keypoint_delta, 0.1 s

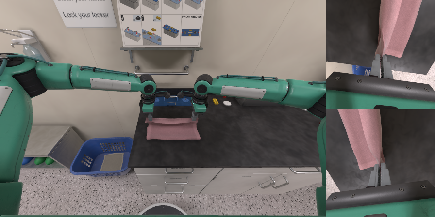R 171 440 417, -1 100 1, 1 -1 100, 4. L -70 439 418, 0 100 0, -1 0 -100, 4. Base. Head 0 41. Camera 537, 0 66 75, 100 0 0

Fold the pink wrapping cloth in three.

R501507499499501504499501495 L500507498501501504501501495 B500500500
